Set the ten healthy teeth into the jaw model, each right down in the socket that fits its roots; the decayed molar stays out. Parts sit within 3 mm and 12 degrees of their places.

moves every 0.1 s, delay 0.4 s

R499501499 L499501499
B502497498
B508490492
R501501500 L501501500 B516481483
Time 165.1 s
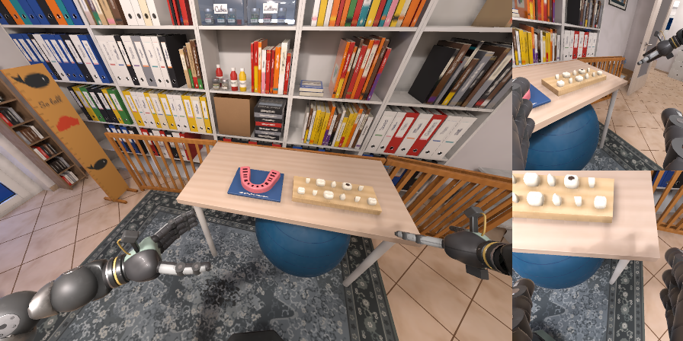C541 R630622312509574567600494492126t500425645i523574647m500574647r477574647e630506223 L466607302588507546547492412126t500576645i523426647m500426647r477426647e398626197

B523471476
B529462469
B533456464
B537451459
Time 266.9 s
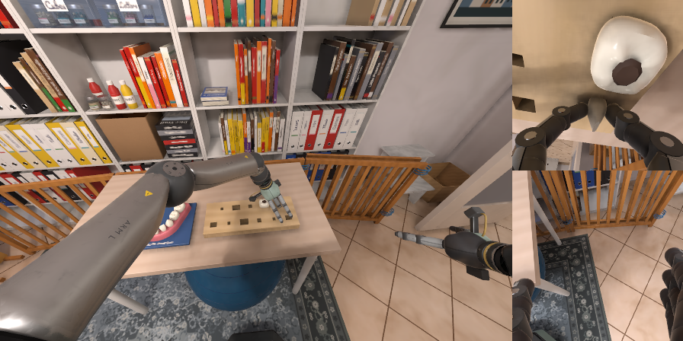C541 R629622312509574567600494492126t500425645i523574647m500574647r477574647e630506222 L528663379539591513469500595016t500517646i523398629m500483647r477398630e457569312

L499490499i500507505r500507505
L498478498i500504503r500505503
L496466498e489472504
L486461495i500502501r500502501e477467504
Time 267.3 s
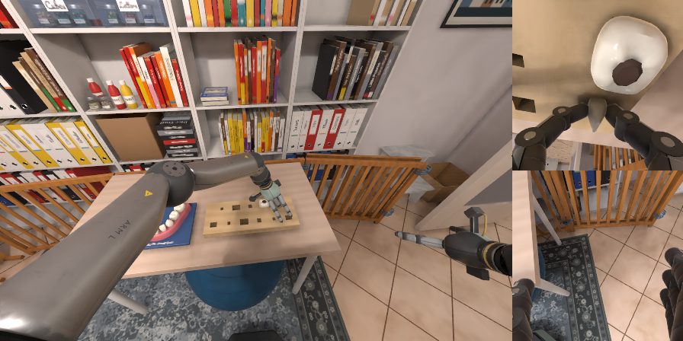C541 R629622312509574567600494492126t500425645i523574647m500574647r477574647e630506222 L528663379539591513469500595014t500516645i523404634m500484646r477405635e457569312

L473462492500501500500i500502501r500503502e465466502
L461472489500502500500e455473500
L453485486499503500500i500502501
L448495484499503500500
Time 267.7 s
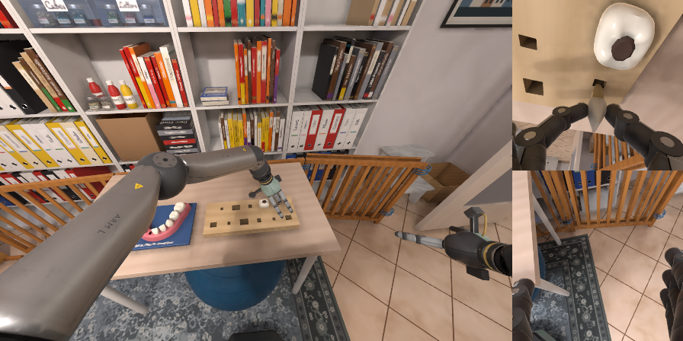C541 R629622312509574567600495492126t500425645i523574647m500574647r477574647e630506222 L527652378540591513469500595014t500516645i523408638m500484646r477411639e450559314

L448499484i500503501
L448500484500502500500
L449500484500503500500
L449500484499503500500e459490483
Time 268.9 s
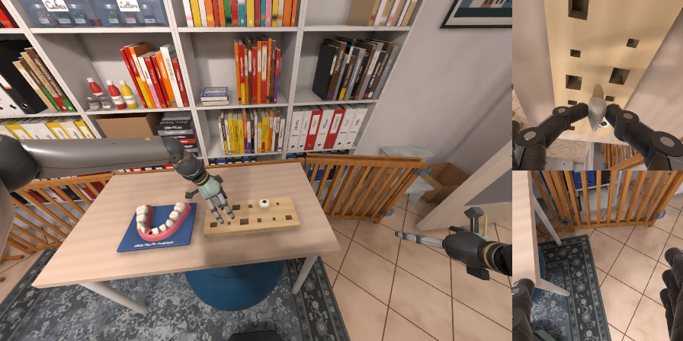C541 R630622312509574567600495492126t500425645i523574647m500574647r477574647e630506222 L465642360540591509479500598014t500516645i523414640m500484646r477414641e393546296

L448500485500503500500e474506473
L448500484
L448501484499502500500e480506475
L450501484500503500500
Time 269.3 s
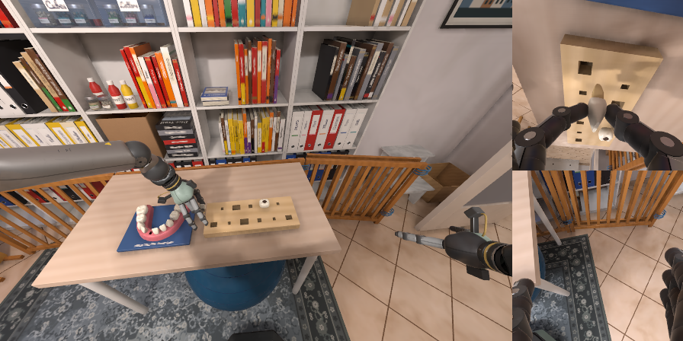C541 R630622312509574567600494492126t500425645i523574647m500574647r477574647e630506222 L443641353541591507483500598014t500516645i523414640m500484646r477414641e380545285

L449501485500503500500
L449501485e489504481
L452502485500501500500e491505483
L463506487
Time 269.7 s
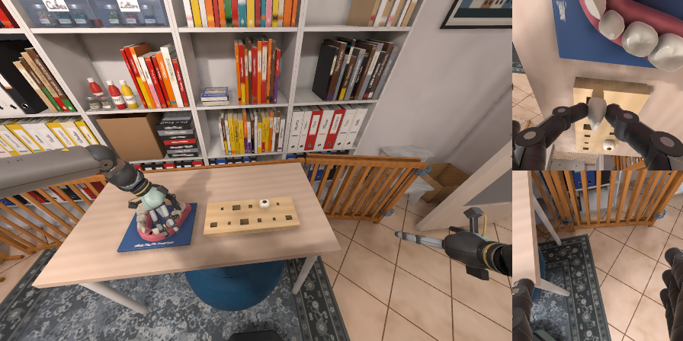C541 R630622312509574567600494492126t500425645i523574647m500574647r477574647e631506222 L421642347542591506486500599014t500516645i523414640m500484646r477414641e371548273

L475507492
L488506496
L497503498499500501500
hold
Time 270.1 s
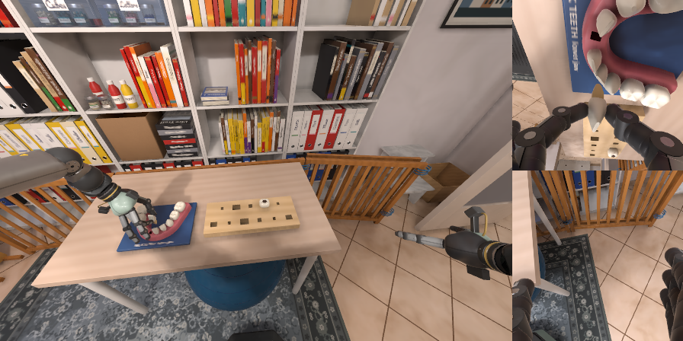C541 R630621312509574567600494492126t500425645i523574647m500574647r477574647e630506222 L400641341542591505489500599014t500516645i523414640m500484646r477414641e367550265

hold
hold
L500500500
L500504500500501500500
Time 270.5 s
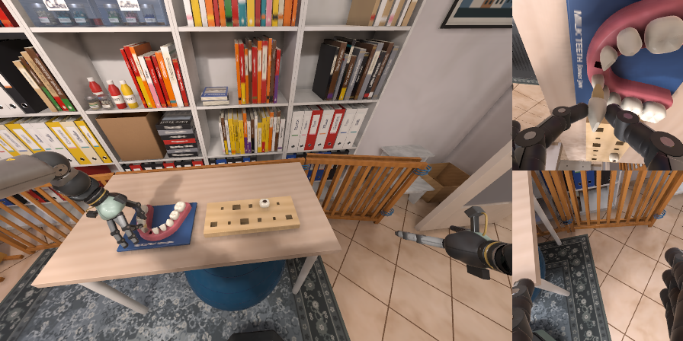C541 R630622312509574567600494492126t500425645i523574647m500574647r477574647e630506222 L396643339542591504489500599014t500516645i523414640m500484646r477414641e366550265

L501512500500502500500
L501519500500502500500
L501522500e504510507
L500521499e502513506
Re499497501 L500517499e502510504
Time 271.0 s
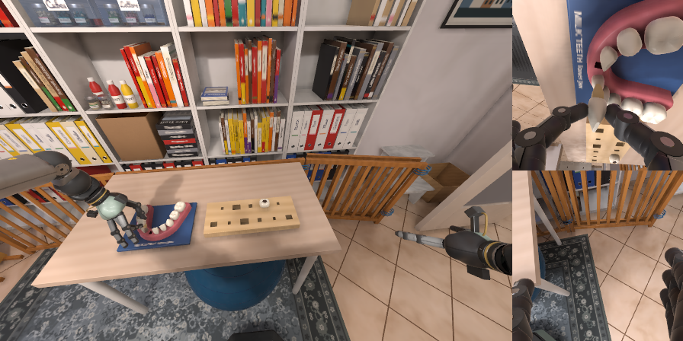C541 R630622312509574567600494492126t500425645i523574647m500574647r477574647e630506222 L396644339541591504490501599014t500516645i523414640m500484646r477414641e367551267

L500515499500500500500
L501513499
L500509500
L500510499
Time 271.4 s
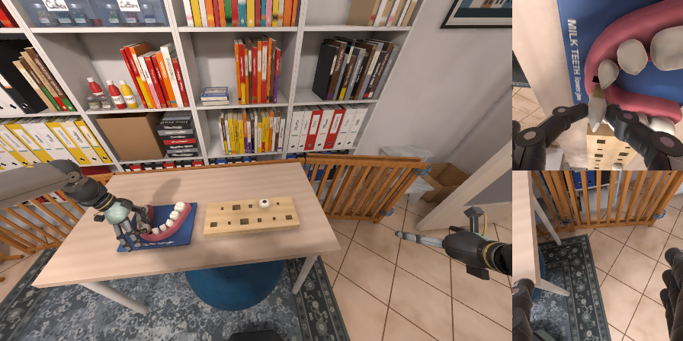C541 R630623312510574567600494492126t500425645i523574647m500574647r477574647e631508223 L396655340542591503491501600014t500516645i523414640m500484646r477414641e368558269

L500508499
L500506499
L500504499
hold
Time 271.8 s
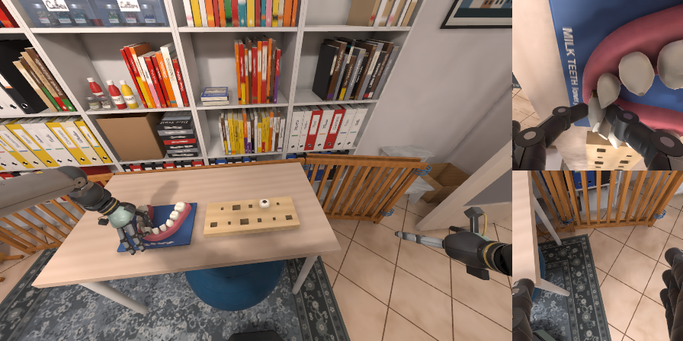C541 R630622312509574567600494492126t500425645i523574647m500574647r477574647e630506222 L396659340542591502492501600014t500516645i523414640m500484646r477414641e369558271

L500502499
hold
hold
L500501499t500497499m500504499
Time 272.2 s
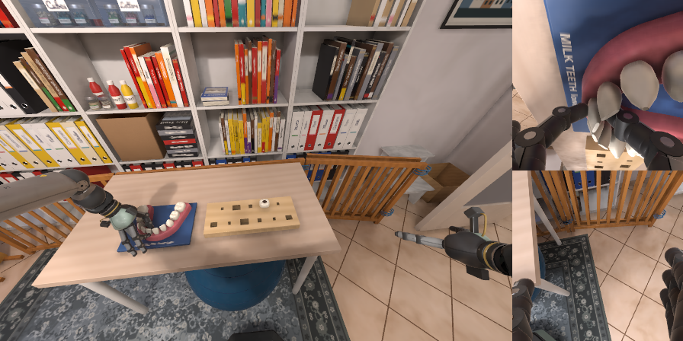C541 R630622312509574567600494492126t500425645i523574647m500574647r477574647e630506223 L396660340542591503492501600014t500516645i523414640m500484646r477414641e369559271

Lt500501500m500501500
L500500499m500499500
Lt500501500
L500500499t500501500m500499500
L500499499t500501500m500499500
Lt500506500i500499499m500495500r500499499
L500498500t500509500i500492495m500492500r500492495
L500494500t500511500i500491494m500490500r500488492
L500489499t500511500i500491495m500490500r500488491
L500482498i500493495m500494500r500492493
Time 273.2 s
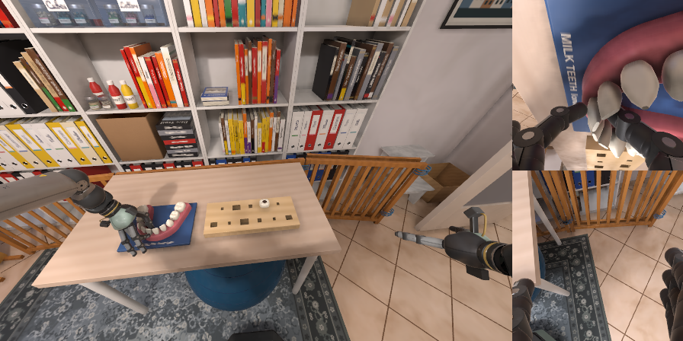C541 R630622312509574567600494492126t500425645i523574647m500574647r477574647e630506222 L396660340542591502492501600018t500518645i523414640m500482647r477414641e369559271

L500475498i500494495r500495496
L500467491i500495496r500497497
L499463482
L498465472i500498498
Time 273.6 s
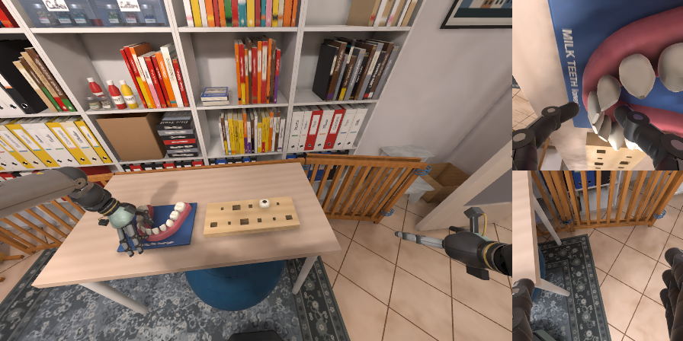C541 R630622312509574567600494492126t500425645i523574647m500574647r477574647e630506222 L396656339542591503491501600040t500529646i523404634m500471647r477402633e368557269

L497469465r500496496
L497474461r500496496
L498479463
L498483471r500496496
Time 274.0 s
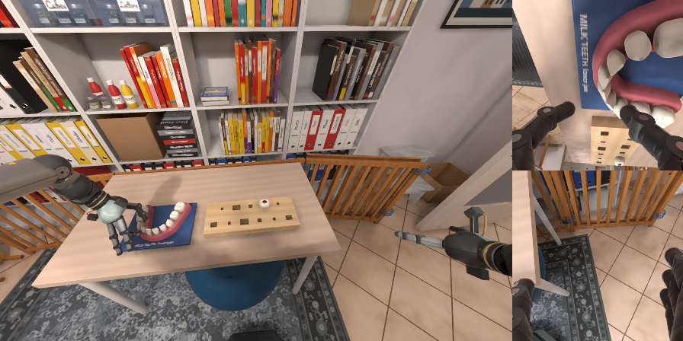C541 R630622312509574567600494492126t500425645i523574647m500574647r477574647e630506222 L396642334541591503491501600045t500532646i523398629m500469647r477401632e363552259

L499489480r500496496
L500495489
hold
Lr500496496
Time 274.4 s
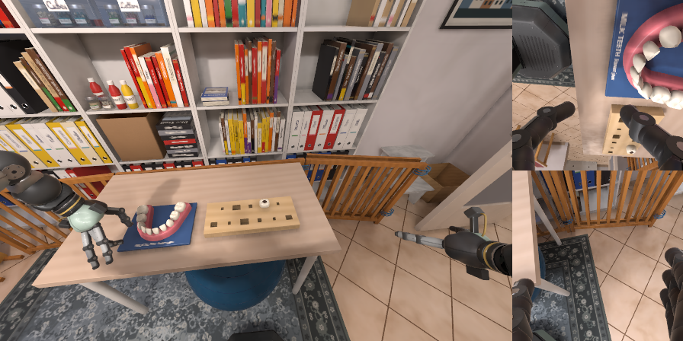C541 R630622312509574567600494492126t500425645i523574647m500574647r477574647e631506223 L394631319541591503491500600045t500532646i523398629m500469647r477401633e359553243

hold
hold
Lr500496496
hold
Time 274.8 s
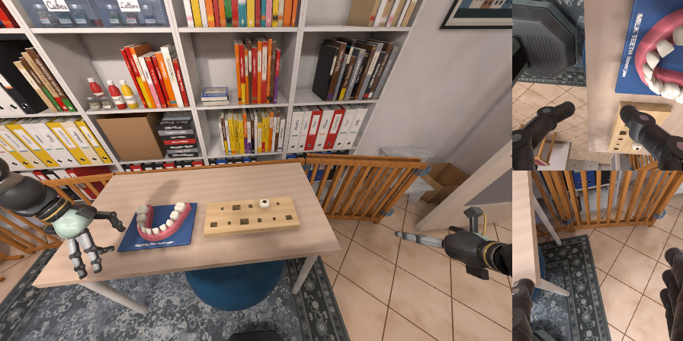C541 R630622312509574567600494492126t500425645i523574647m500574647r477574647e631506223 L394628315541591503492501600045t500532646i523398629m500469647r477402633e358554241

hold
hold
Lr500496496
hold
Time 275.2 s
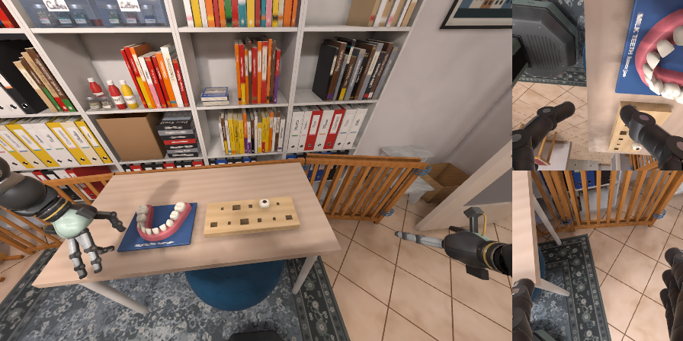C541 R630622312509574567600494492126t500425645i523574647m500574647r477574647e631506223 L394628315542591503492501600045t500532646i523398629m500469647r477402633e358553241

Lr500494494
hold
hold
Lr500496496
